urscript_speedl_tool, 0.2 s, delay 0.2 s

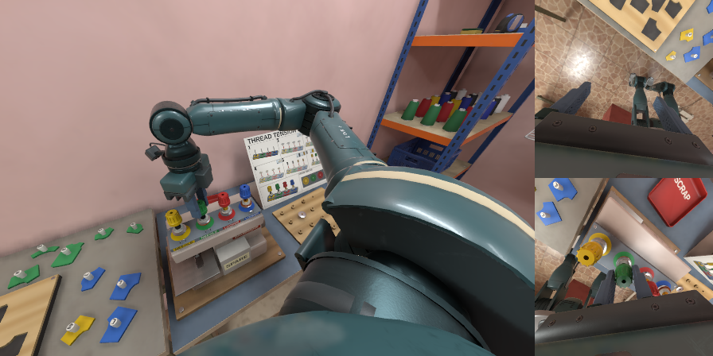R -164 318 303, 1 100 0, 16 0 99, 29. L -436 228 -158, 0 100 0, 63 0 78, 110. Base. Head -51 37. Camera 1340, 0 60 80, 100 0 0

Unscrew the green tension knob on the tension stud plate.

speedl(in_tool([0.000, 0.000, 0.000, 0.01, -0.02, -2.07]), a=5) # right
rq_move(255) # right
speedl(in_tool([0.000, 0.000, 0.000, 0.00, 0.00, 0.00]), a=5) # left
rq_move(0) # left
set_base([0.000, 0.000, 0.00])
set_head([0.00, 0.00])
